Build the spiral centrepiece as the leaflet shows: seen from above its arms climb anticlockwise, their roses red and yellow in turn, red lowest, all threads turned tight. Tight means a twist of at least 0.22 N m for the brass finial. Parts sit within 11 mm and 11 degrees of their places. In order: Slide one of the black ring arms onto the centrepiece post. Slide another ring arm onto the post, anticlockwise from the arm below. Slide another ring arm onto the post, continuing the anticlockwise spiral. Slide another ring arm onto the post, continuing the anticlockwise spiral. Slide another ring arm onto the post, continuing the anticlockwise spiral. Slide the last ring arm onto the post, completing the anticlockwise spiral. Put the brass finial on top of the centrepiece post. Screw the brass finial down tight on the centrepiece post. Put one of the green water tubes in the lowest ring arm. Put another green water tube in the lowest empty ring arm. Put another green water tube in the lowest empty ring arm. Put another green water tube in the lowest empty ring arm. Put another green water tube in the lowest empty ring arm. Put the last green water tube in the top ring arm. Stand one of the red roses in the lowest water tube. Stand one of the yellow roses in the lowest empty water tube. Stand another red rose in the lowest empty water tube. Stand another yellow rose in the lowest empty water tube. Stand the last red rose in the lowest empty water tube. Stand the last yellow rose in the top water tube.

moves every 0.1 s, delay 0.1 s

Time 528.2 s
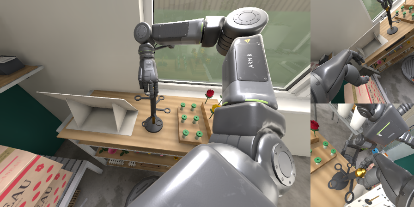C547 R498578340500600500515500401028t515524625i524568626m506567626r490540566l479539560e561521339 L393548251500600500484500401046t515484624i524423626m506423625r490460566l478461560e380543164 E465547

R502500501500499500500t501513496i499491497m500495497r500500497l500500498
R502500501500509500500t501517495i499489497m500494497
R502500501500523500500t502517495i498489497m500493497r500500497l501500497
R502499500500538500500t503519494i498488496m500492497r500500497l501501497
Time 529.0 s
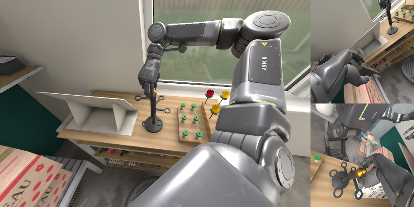C547 R498578340501600500453500412024t513527624i524566626m506566625r490540561l479540555e576523334 L393548251500600500484500401046t515484624i524423626m506423625r490460566l478461560e380543164 E465547

R502500499500558500500t506519494m500492497r500501497l500501498
R501500499500555500500
R501499498500551501500
R501499498500547501500i498487496r499501498l500501498e517487477
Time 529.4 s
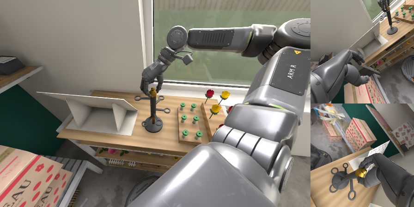C547 R498578340501600500404501471024t513527624i524567626m506566625r490541558l479540553e592525325 L393548251500600500484500401046t515484624i524423626m506423625r490460566l478461560e380543164 E465547

R500499498500542500500
R500499498500532500500
R500499498501517500500t506519495r500502499
hold
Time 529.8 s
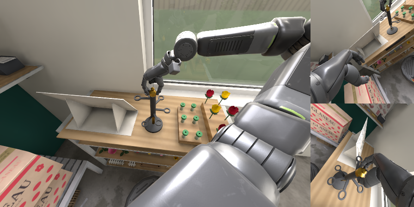C547 R498578340500600500404500529024t514527624i524567626m506565625r490542556l478541551e596518317 L393548251500600500484500401046t515484624i524423626m506423625r490460566l478461560e380543164 E465547

R500499498500501500500
hold
R500499498
Rt506516496i498489497m500494498
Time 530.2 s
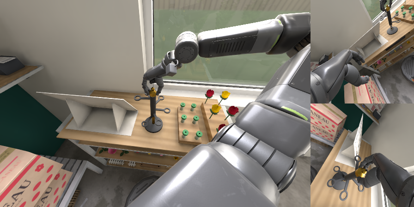C547 R498578340499600500406499534024t514527624i524567626m506565625r490543555l478541551e596516316 L393548251500600500484500401046t515484624i524423626m506423625r490460566l478461560e380543164 E465547

Rt502507499i499495499m500497499
R500499498500499499500t500499500i500501500m500501500
R500499498500498499500t500499500i500501500
Rt500498500i500502500m500502500
R500500499500498500500t500498500i500502500m500502500
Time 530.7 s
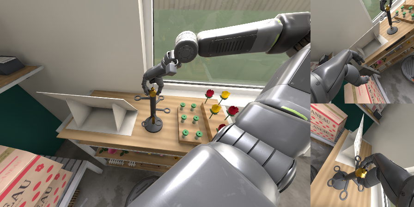C547 R498578340500600500405500532028t513525624i524569626m506567625r490543555l478541551e596516316 L393548251500600500484500401046t515484624i524423626m506423625r490460566l478461560e380543164 E465547

R500500499500497500500t501496500i500505500m500504500
R500500500500488500500m500505500r500499502l501498503
R500499500500476500500i500503499m501505500r500498506l500498505
R500499501500463500500t501499500i500500499m501502500r500498504l500499504e498530520
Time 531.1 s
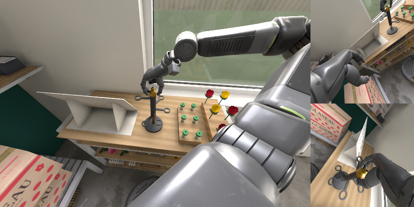C546 R498578340500600500402500521036t514521624i524573626m506572625r490543557l479540552e596518318 L393548251500600500484500401046t515484624i524423626m506423625r490460566l478461560e380543165 E465547

R501500502500455500500r500498507l500499506
R501500502500449500500m500499500
R500499502500446500500r500499505
R499499501500444500500r500500502
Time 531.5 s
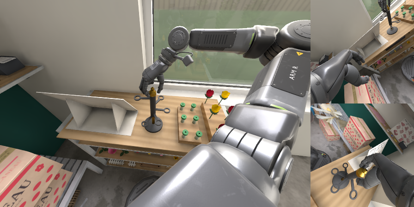C547 R498578340501600500409501458037t515521624i524573625m507573625r490540564l478539559e592526325 L393548251500600500484500401046t515484624i524423626m506423625r490460566l478461560e379543164 E465547

R498500500500444501500
R499500500500443501500
R500500500500444500500
R500499500500449499500t500505500i500495500m500495500e455490512
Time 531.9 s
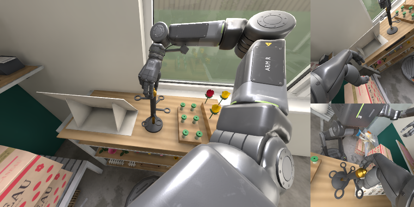C547 R498578340500600500466500406037t515521624i524573625m506573625r490540566l478539559e575522334 L393548251500600500484500401046t515484624i524423626m506423625r490460566l478461560e380543164 E465547

R500499500500459499500i500491500
R501499500500472500500i500496500m500495500
R501500500500487500500t500499500i500496500m500495500
R502500500500495500500i500501500m500495500
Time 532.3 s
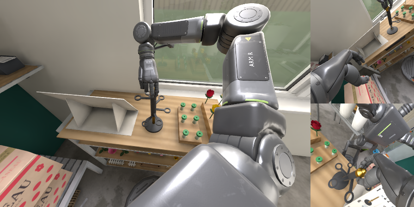C547 R498577340500600500517500401029t515524625i524568625m506568625r490540566l478539559e561520338 L393548251500600500484500401046t515484624i524423626m506423625r490460566l478461560e380543164 E465547

Rt501506499i499497499m500499499
R501500501500508500500t501515497i499494499m500497498r500501498l501501498
R501500501500522500500t502517496i499493498m500496497r500500497
R502499500500537500500t502514496r500500497l501501497
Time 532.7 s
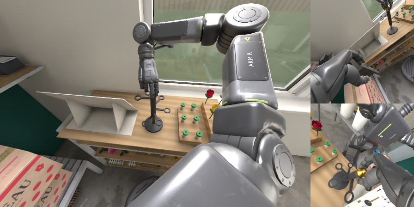C547 R498578340500600500511500401027t515525624i524567625m506567625r490540565l479539558e561520338 L393548251500600500484500401046t515484624i524423626m506423625r490460566l478461560e380543165 E465547

R502500500500548500500t502514497i499492498m499493498r500500497
R502499499500555500500r500500497l500500498
R502499499501557500500t503516496i499491498m500492498r500500497l500500498
R501500499501557501500t503518495i499490497m500492497r500500497l500500498
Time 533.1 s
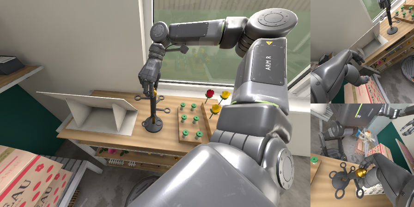C547 R498578340501600500446500416026t514526624i524566625m506567625r490540561l479540555e575521334 L393548251500600500484500401046t515484624i524423626m506423625r490460566l478461560e380543164 E465547

R501500499500558501500t504520495m500491497l500501498
R501500499500555501500r500501497l500501498e536503474
R501500499500551500500l500501498
R500499499500547500500l500501498
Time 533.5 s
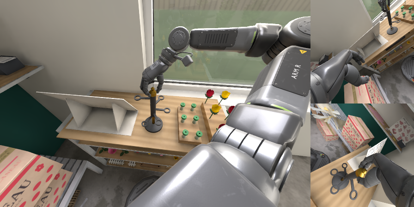C547 R498578340500600500402500479025t514526624i524566625m506567625r490541558l478541553e592524324 L393548251500600500484500401046t515484624i524423626m506423625r490460566l478461560e379543164 E465547

R500500499500542500500
R500499499501533500500i498490497r499501499
R500499499501518500500
hold
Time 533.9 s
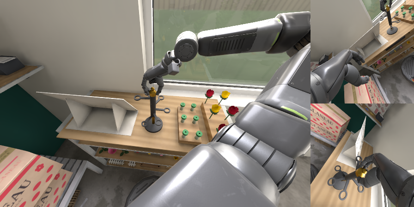C547 R498578340500600500405500531025t513526624i524566625m506567625r490542556l478542551e596516316 L393548251500600500484500401046t515484624i524423626m506423625r490460566l478461560e379543165 E465547

Rt505519494r500502499
hold
Rt505517495i498490498r500501500
Rt502508499i499496499m500496499
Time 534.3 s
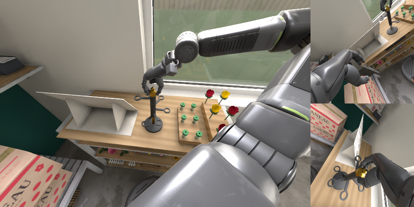C547 R498578340499600500406499533025t514526624i524566625m506567625r490543556l478542551e595514315 L393548251500600500484500401046t515484624i524423626m506423625r490460566l478461560e380543164 E465547

Rt499500500i500500499m500501500r500499500
R500500500500499499500t499499500i500501500
Rt500499500i500502500m500502500
R500500500500498500500t500498500i500502500m500502500
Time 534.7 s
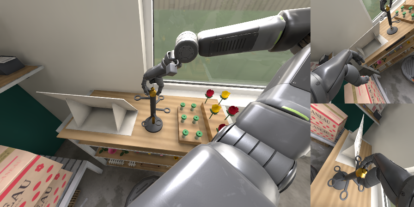C547 R498578340500600500405500532029t513524624i524568625m506569625r490542556l478542551e595514315 L393548251500600500484500401046t515484624i524423626m506423625r490460566l478461560e380543165 E465547

R500499500500498500500t500496500i500504500m500504500
R501499501500489500500i500503500
R501500501500477500500t501497500r500499502l500499502
R500500502500465500500i500501500r500499503l500499503
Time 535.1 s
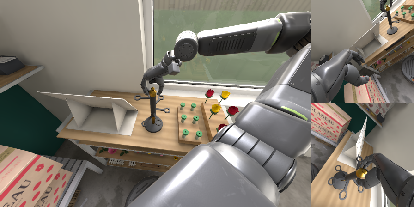C546 R498577340500600500402500522036t513521624i524572625m506572625r490542556l478542551e596516316 L393548251500600500484500401046t515484624i524423626m506423625r490460566l478461560e380543165 E465547

R500500502500457500500t502500500r500498507l501497504
R500500502500451500500r500499506l501499505
R500500501500447500500
R499499501500445500500r500501503l500500503
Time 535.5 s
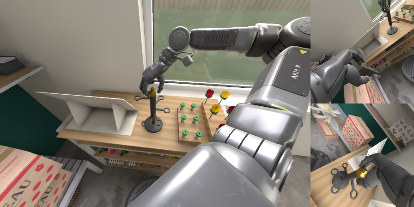C547 R498578340500600500408501462037t515520624i524572625m506573625r490540563l479539556e592524324 L393548251500600500484500401046t515484624i524423626m506423625r490460566l478461560e379543164 E465547

R498499500500444500500r500500502
R498499500500443500500r500500502l500500502
R499500500499444500500i500501500
R500500500499448500500t500505500i500496500m500495500
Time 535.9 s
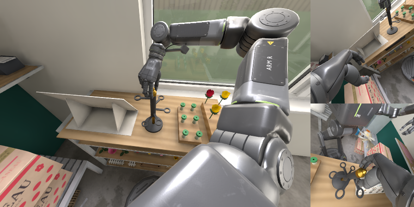C547 R498577340500600500462501407037t515520624i524572625m506573625r490540565l478539559e575521334 L393548251500600500484500401046t515484624i524423626m506423625r490460566l478461560e380543164 E465547

R501500500500456500500
R501499500500469500500t500505500m500495500
R502499500500484500500t500504500i500496500m500495500
Rt500502500i500499500m500499500
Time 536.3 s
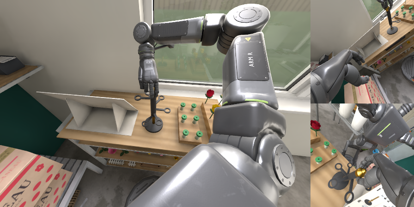C547 R498578340500600500517500401029t515525625i524569625m506568626r490541566l478539559e561520338 L393548251500600500484500401046t515484624i524423626m506423625r490460566l478461560e380543164 E465547

R502500500500499500500t501510498i499496499m500496498r500500499l501500499
R501500500500505500500t501517495i499493498m500493497r500500497l501500497
R501500500500518500500t502520494i499492498m500491496
R502499500501534500500t502520494i499491498m500490497r500500497
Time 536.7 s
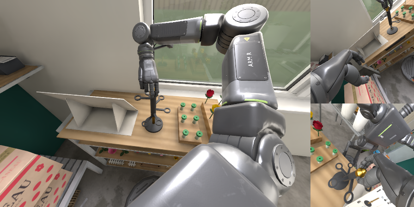C547 R498578340500600500514500401026t515526624i524568625m506567625r490541564l479539558e560520338 L393548251500600500484500401046t515484624i524423626m506423625r490460566l478461560e380543164 E465547

R502499500501547500500i498490498r500500497l501500498
R502499499500554500500l501500498
R502500499500557501500r500500497l500500498
R502500500500557501500r500500497l500500498
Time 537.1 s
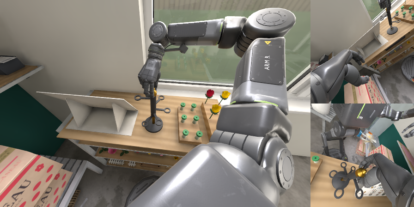C547 R498578340501600500450500413025t514527624i524567625m506567625r490540561l479540555e574521334 L393548251500600500484500401046t515484624i524423626m506423625r490460566l478461560e380543164 E465547

R501500499500558500500
R501500499500556500500r500501497l500501498e537503474
R501500499500553500500
R501500499501549500500
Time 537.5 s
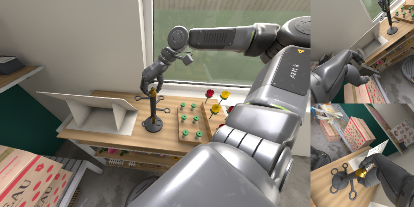C547 R498578340500600500403500475025t514527624i524567625m506567625r490541558l479540553e591524325 L393548251500600500484500401046t515484624i524423626m506423625r490460566l478461560e380543165 E465547

R501500499501543500500t505519494m499489496r499501499l500501499
R501500499500535500500
R501499499500522500500
Rr500502499
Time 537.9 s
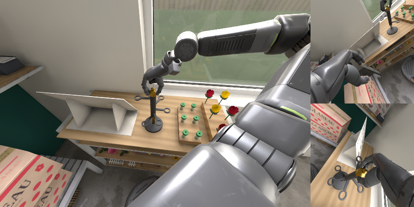C547 R498578340499600499405500530025t514527624i524567625m505567625r490542556l478541551e596517316 L393548251500600500484500401046t515484624i524423626m506423625r490460566l478461560e380543165 E465547

hold
hold
R500500499t502510498i499495499m500495498r500499500
R500500499500499499500t499500500i500499500m500499500
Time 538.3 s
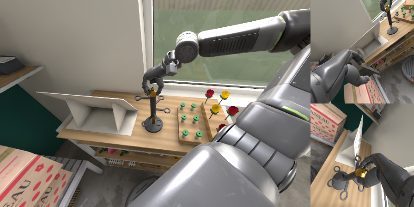C547 R498578340499600500406499534025t515527624i524567625m505567625r490543556l478541551e596514315 L393548251500600500484500401046t515484624i524423626m506423625r490460566l478461560e380543164 E465547

R500499499500498499500t500499500i500501500m500501500
Rt500499500i500502500m500502500
R501500500500498500500t500498500i500502500m500502500
R501500500500496500500t500498500i500503500m500502500
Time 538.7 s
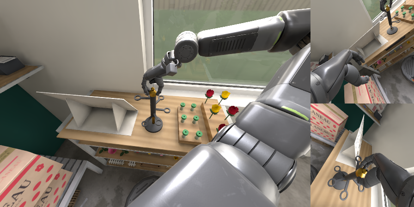C547 R498578340500600500405500532029t514525624i524569626m505570626r490542556l478541551e595514315 L393548251500600500484500401046t515484624i524423626m506423625r490460566l478461560e380543165 E465547

R500500501500486500500t500496500i500504500m500504500
R500500501500474500500t500497500m500503500
R500500502500462500500r500499502l500499501e497530522
R500500502500455500500m501500500r500499504l501497503
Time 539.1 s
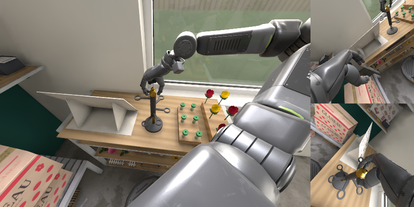C546 R498578340500600500400500507037t514522624i524573626m505573626r490542556l478541551e596520319 L393548251500600500484500401046t515484624i524423626m506423625r490460566l478461560e380543165 E465547

R500500502500450500500t501499500l501498505
R500499501500447500500r500499506l500500504
R499499500500445500500l500500503
R499499500500444501500r500500504l501499502
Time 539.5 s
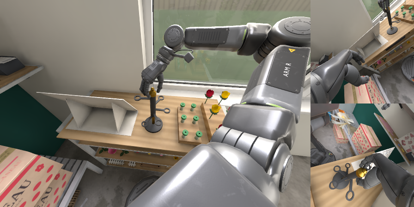C547 R498578340501600500420500440037t515521624i524573626m506573626r490540562l478539556e588525328 L393548251500600500484500401046t515484624i524423626m506423625r490460566l478461560e380543164 E465547

R499500500500444501500r500500502l501499503
R500500500500445500500t500501500i500498499m500498499r500500502
R500500500500451500500t500505500i500494499m500494499r500500502l500501502
R500499500500459500500i500495500
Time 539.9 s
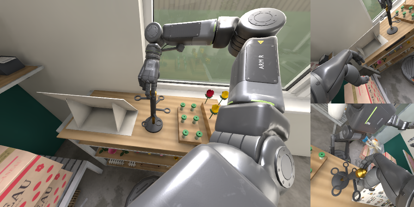C547 R498578340500600500485500401036t515521624i524572625m506572625r490540565l479538559e570521336 L393548251500600500484500401046t515484624i524423626m506423625r490460566l478461560e380543164 E465547

R501499500500474500500t500504500
R501500500500488499500t500499500i500496500m500496500
R502500500500497499500i500495500m500496500
R502500500500499500500t500504499i500498500m500499500
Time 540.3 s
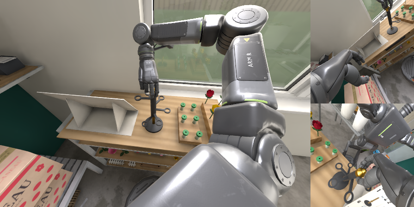C547 R498578340500600500517500401028t515524624i524567625m506567625r490540566l479539560e561520339 L393548251500600500484500401046t515484624i524423626m506423625r490460566l478461560e380543164 E465547

R501500501500509500500t501512498i499496499m500497499r500500497l500500498
R501500501501522500500t501519495i499493497m500494497
R502500500501538500500t502519495i498491497m500492497r500500497l501500497
R502499499500549501500t502519495i498489497m500491497r500500497l501501497
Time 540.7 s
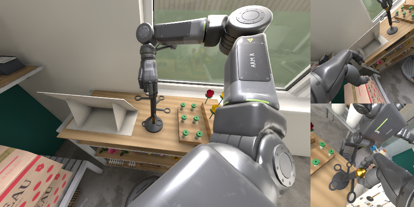C547 R498578340501600500498500400025t514526624i524567625m506566625r490540564l479539558e563520338 L393548251500600500484500401046t515484624i524423626m506423625r490460566l478461560e380543164 E465547

R502499499500556501500m500491497r500500497
R502499499500557500500t503519495r500500497l500500498
R502499499500557500500t504519495r500500497l500500498
R501500499500556501500
